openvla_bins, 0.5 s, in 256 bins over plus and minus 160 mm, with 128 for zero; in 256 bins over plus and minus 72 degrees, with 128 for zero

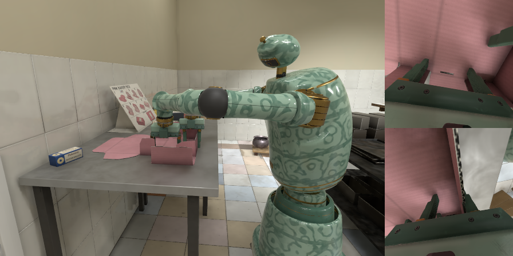R -1 77 962, 0 100 4, 99 0 -10, 51. L -109 98 898, 1 95 33, 100 2 -9, 94. Base. Camera 1131, 0 -97 -25

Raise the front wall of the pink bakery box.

128 137 130 128 128 128 117 128 128 128 128 128 128 219 128 128 128
